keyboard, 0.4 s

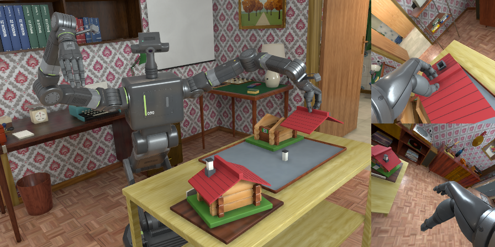R -385 178 1118, 0 100 0, 38 0 -93, 96, tips 15 -12 123, 21 106 124, 4 106 125, -13 107 122, -28 104 102. L 554 430 1425, 0 100 0, -87 0 -50, 11, tips 16 -33 124, 24 -59 125, 7 -58 125, -10 -42 57, -22 -41 52. Base. Camera 1445, -2 31 95, 100 7 0

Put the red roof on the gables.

L> a12 r28 w15 e17 x11 ring -1 -1 -1
